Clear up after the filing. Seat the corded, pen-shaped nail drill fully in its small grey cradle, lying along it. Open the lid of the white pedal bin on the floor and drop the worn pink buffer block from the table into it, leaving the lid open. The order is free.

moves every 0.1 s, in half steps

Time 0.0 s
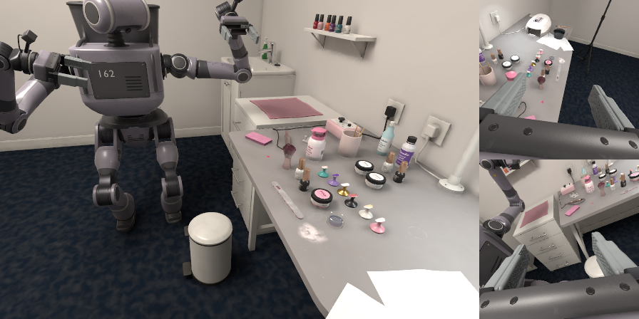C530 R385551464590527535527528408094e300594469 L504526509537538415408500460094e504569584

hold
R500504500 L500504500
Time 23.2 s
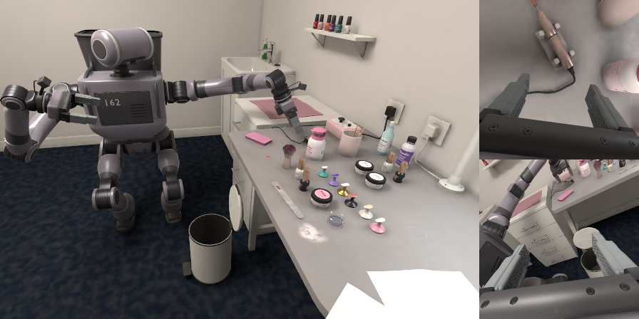C530 R385581464590527535527528408094e300624469 L561606504548587495504492400085e504580568

L447494497506536498500
L441494499504538499500
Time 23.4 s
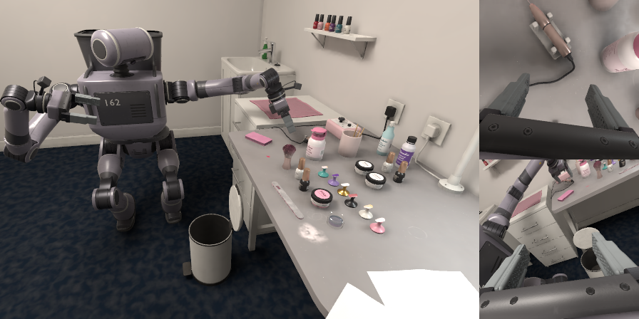C530 R385581464590527535527528408094e300624469 L555606504548587490490494401085e505581572

L433496502504538499500
L429496502504538499500
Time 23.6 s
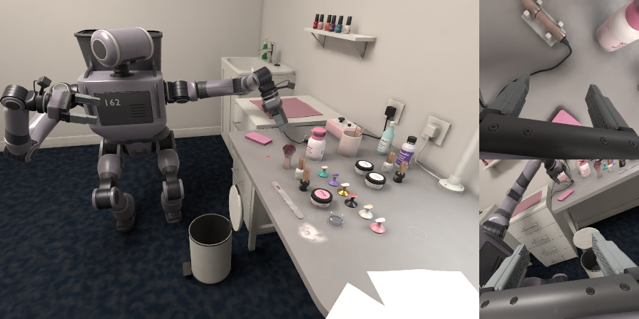C530 R385581464590527535527528408094e300624469 L547605504547587484476496403085e505584577

L424496506503538498500
L421498508503536498500
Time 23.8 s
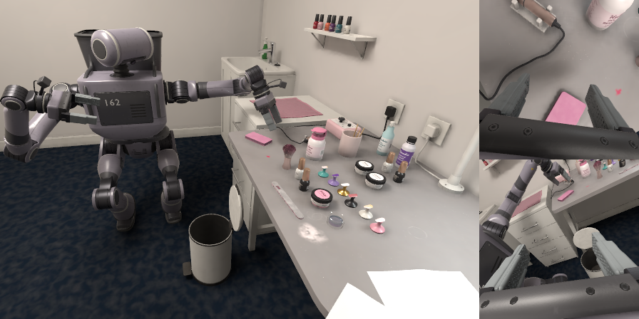C530 R385581464590527535527528408094e300624469 L539605505545587479462497407085e504586581

L419498512502536499500
L415498514502538499500
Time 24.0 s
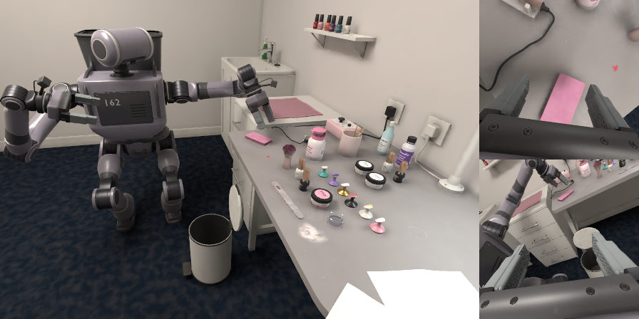C530 R385581464590527535527528408094e300624469 L530604506543586473450498414085e504589585

L424498516502534499500
L441498513503524501500
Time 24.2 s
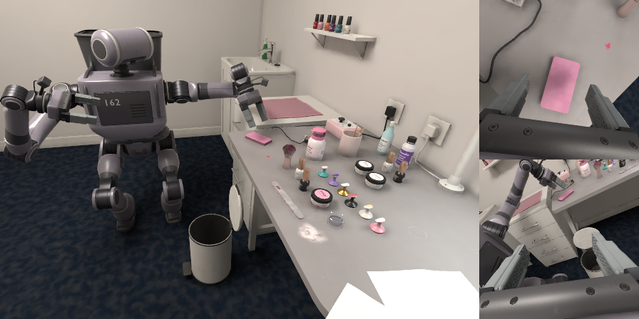C530 R385581464590527535527528408094e300624469 L522604508540586469440499420085e503591588

L462500509503516501500
L481500504
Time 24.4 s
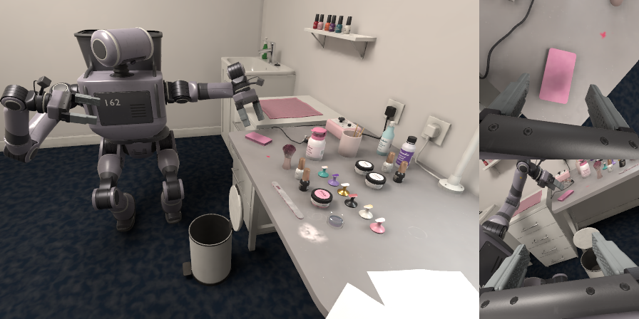C530 R385581464590527535527528408094e300624469 L518604509539586468436500423085e503592589

L496500501
hold
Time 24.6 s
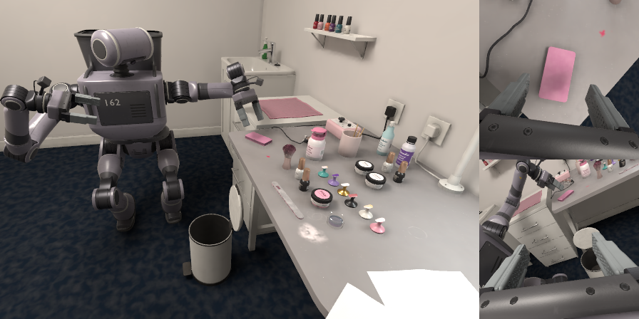C530 R385581464590527535527528408094e300624469 L518604509539586468436500423085e503592590

hold
L512518492500502500500
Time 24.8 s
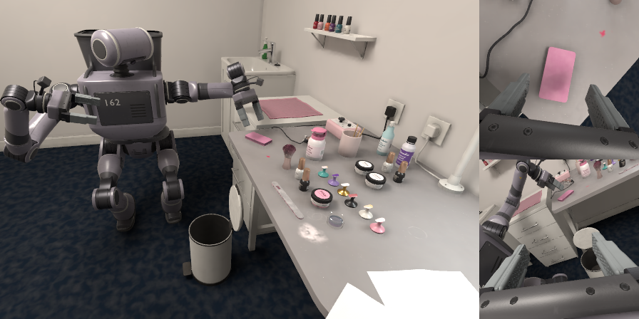C530 R385581464590527535527528408094e300624469 L518604509539586468436500423085e503592589

L520538484500504500500
L527554479500504500500
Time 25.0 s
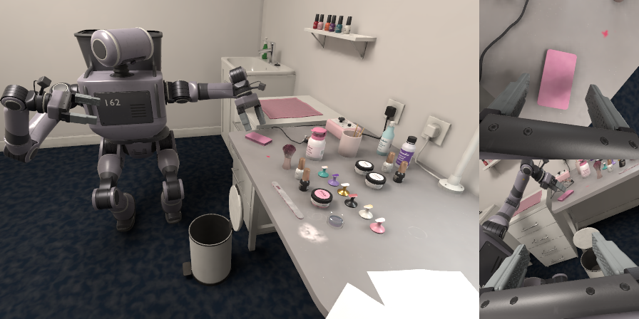C530 R385581464590527535527528408094e300624469 L520608507538587467435500424085e503593590

L527558479500504500500
L520552487
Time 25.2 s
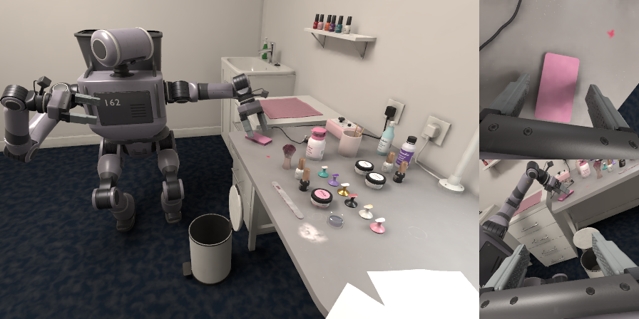C530 R385581464590527535527528408094e300624469 L524616505537587467434500425085e503593590

L510538493
L503520498
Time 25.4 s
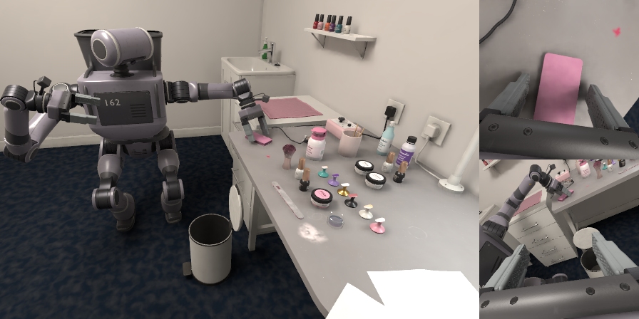C530 R385581464590527535527528408094e300624469 L525619504537587467433500425085e503594591

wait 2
L500498500500500500460
L500498500500500500460
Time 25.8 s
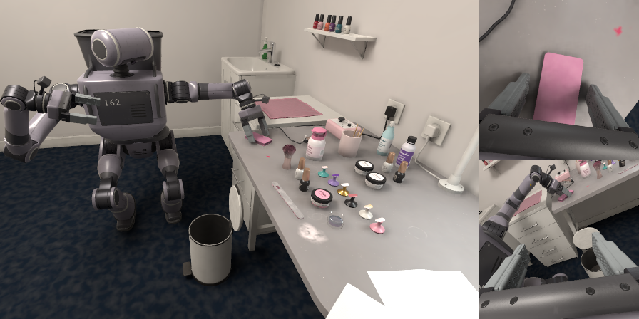C530 R385581464590527535527528408094e300624469 L525620504537587467434500425085e503594591

L499500498500500500460
hold
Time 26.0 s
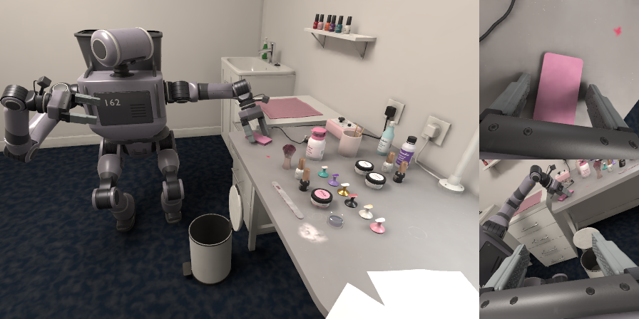C530 R385581464590527535527528408094e300624469 L525620504537587467434500425067e503594591

L500500500500500500460
hold
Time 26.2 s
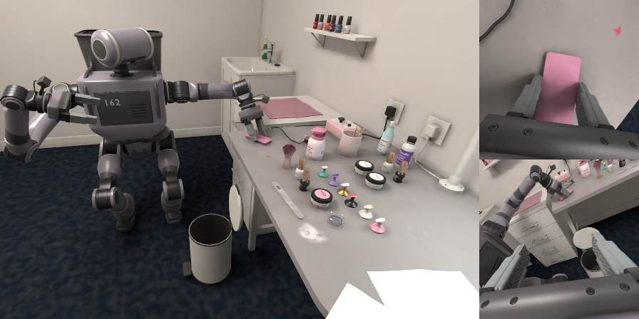C530 R385581464590527535527528408094e300624469 L525620504537587467434500425049e503594591

hold
hold
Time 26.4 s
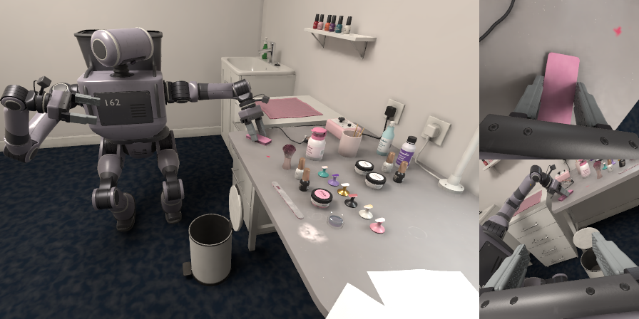C530 R385581464590527535527528408094e300624469 L525620504537587467434500425046e503594591

hold
hold
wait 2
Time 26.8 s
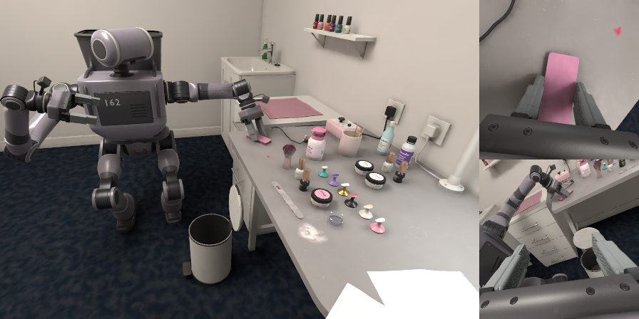C530 R385581464590527535527528408094e300624469 L525619504537587467434500425045e503594591

L492476503
L481452504498498501500
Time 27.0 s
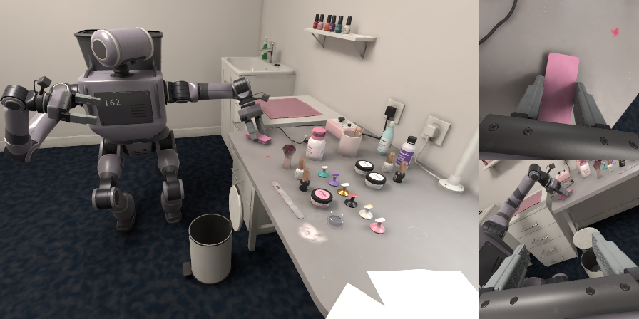C530 R385581464590527535527528408094e300624469 L524616504537587467434500425045e503594591

L449448489496490505500
L422460471493482507500
